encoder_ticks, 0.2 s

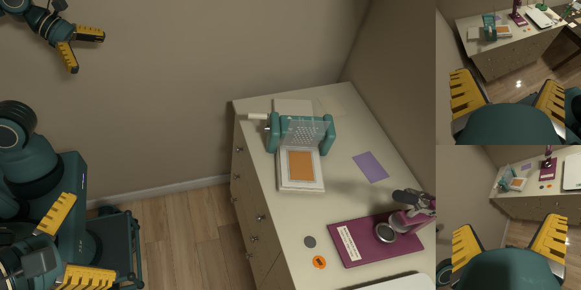R joints 10 -32 -6 122 31 52 131, 361 -274 469, 71 47 -52, 35 -88 -32, 87. L joints 0 -41 -12 139 21 40 113, 323 254 392, 72 -42 -56, -54 -84 -6, 87. Torso joints 98. Camera 507 -457 912, 12 56 -82, 98 -22 0
2165,1682,1978,3441,2401,2639,3543,87,2052,1584,1908,3627,2284,2498,3331,87,98

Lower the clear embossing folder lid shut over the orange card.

2165,1682,1978,3441,2401,2639,3543,87,2052,1584,1908,3627,2284,2498,3331,87,98
